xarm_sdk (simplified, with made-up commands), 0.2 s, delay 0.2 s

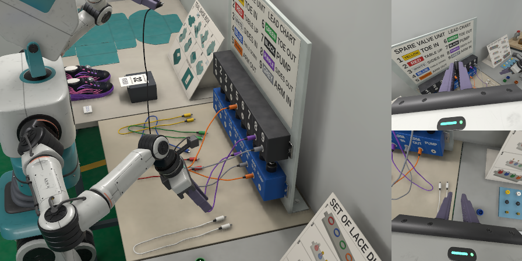R 451 -378 1022, 50 -1 -87, -2 -100 0, 26. L 440 88 1422, 77 -52 -37, -56 -83 0, 13. Base. Camera 144 -1413 2047, 22 78 -58, 96 -28 -2
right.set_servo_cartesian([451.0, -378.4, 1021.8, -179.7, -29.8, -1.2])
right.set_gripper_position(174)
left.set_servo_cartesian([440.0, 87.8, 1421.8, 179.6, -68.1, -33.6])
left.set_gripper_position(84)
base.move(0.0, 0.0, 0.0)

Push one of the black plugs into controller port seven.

left.set_servo_cartesian([440.0, 87.9, 1421.7, 179.5, -68.1, -33.5])
left.set_gripper_position(0)
